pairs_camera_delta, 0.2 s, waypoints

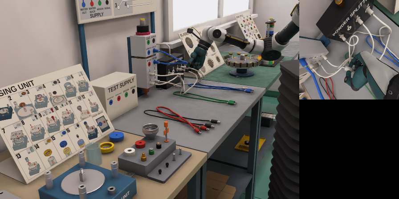R 188 -154 1617, -53 70 -48, -6 53 84, 2, tips 18 34 106, 18 58 108, 7 45 62, -10 44 56, -22 42 50. Base. Camera 548, -4 -94 -34

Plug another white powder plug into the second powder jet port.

position x=-30 y=+7 z=-11 rotation rx=-12.0 ry=+10.9 rz=+5.2 grip=-2 thumb thumb_x=+1 thumb_y=+11 thumb_z=-6 index index_x=+2 index_y=-13 index_z=-7 middle middle_x=+0 middle_y=+0 middle_z=+0 ring ring_x=+0 ring_y=+0 ring_z=+0 little little_x=+0 little_y=+0 little_z=+0 | base forward=+0 left=+0 turn_left=+0.0
